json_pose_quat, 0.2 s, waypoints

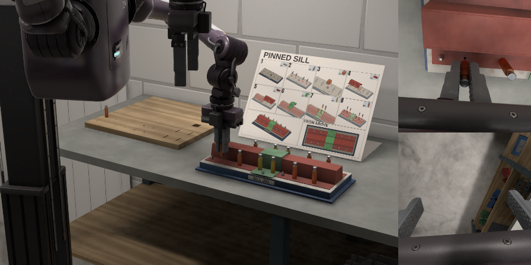R 349 -272 434, 0 0 -100, 0 100 0, 110. L 338 274 74, 0 0 -100, 92 -39 1, 11. Base. Camera 593 -1474 746, -17 93 -33, 98 18 -1
{"right": {"position": [0.349, -0.272, 0.434], "rotation": [0.001, 0.000, -1.000, 0.000], "gripper": 0.110}, "left": {"position": [0.338, 0.274, 0.074], "rotation": [0.002, 0.835, 0.551, 0.001], "gripper": 0.011}, "base": [0.000, 0.000, 0.000]}

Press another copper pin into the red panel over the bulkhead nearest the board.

{"right": {"rotation": [0.000, 0.000, -1.000, -0.001]}, "left": {"position": [0.338, 0.273, 0.075], "gripper": 0.000}}
